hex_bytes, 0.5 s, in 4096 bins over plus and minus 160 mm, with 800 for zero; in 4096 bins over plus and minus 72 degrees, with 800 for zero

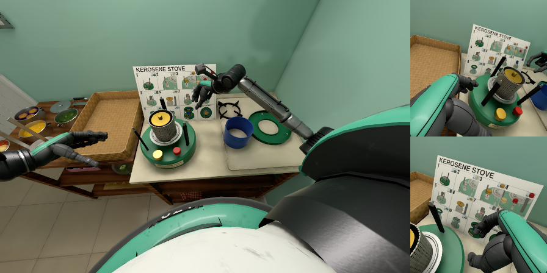R -36 407 464, -47 87 -14, -20 5 98, 35, tips 15 23 124, 23 71 126, 7 74 125, -10 40 67, -21 39 60. L -339 386 222, 80 59 13, 24 -10 -97, 96, tips 15 12 123, 21 -106 124, 4 -106 125, -13 -107 122, -28 -104 102. Base. Head -20 54. Camera 628, 1 82 57, 100 -1 0

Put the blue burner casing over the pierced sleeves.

2C18A66BD8FB83C6F9B5780282D7F98007DA7FA7FE7F37FA80180D7F47FD7FF7F3800800800800800800000800800800800800800800800800800800800800800800800800800800800
